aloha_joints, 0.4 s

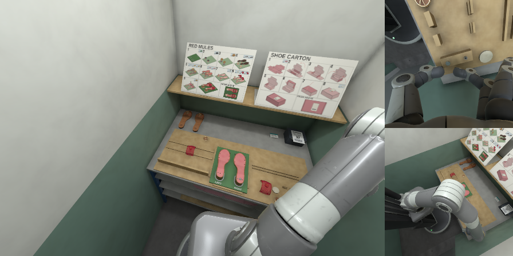R joints 41 46 -19 108 19 36 -60, 340 -433 871, 0 1 -100, 88 -48 0, 18, tips 0 -22 158, 30 122 159, 0 19 160, -30 119 162. Torso joints 841. Base. Camera 19 168 1710, 67 10 -73, 15 -99 0
[0.720, 0.806, -0.340, 1.883, 0.330, 0.627, -1.052, 0.12, 0.000, -0.022, 0.158, 0.030, 0.122, 0.159, 0.000, 0.019, 0.160, -0.030, 0.119, 0.162, 0.841, 0.000, 0.000, 0.000]

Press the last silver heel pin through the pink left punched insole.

[0.723, 0.815, -0.333, 1.884, 0.339, 0.613, -1.051, 0.12, 0.000, -0.021, 0.158, 0.030, 0.125, 0.156, 0.000, 0.020, 0.160, -0.030, 0.125, 0.157, 0.841, 0.000, 0.000, 0.000]
